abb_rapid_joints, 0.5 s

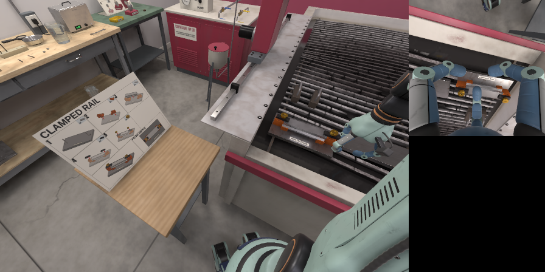R joints 54 8 111 8 56 -91, 244 -336 1055, 0 0 -100, 85 53 0, 43, tips 0 -29 132, 26 15 132, -25 15 132. Torso joints 269. Base. Head -12 52. Camera 48 194 1512, 60 -13 -79, -21 -98 0
MoveAbsJ [54.4,8.5,110.8,8.0,56.1,-90.6], vmax, fine, tool0;
g_MoveTo 43.1;
Set_thumb [0.0,-29.5,132.5];
Set_index [25.8,14.7,132.1];
Set_middle [-25.5,14.9,132.3];
Set_torso [269.3];
Set_base [0.0,0.0,0.0];
Set_head [-12.0,51.9];

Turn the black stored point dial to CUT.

g_MoveTo 43.0;
Set_thumb [0.0,-29.9,132.3];
Set_index [26.1,14.9,131.9];
Set_middle [-25.8,14.8,132.0];
Set_base [-54.3,-24.0,0.7];
Set_head [-12.0,51.8];
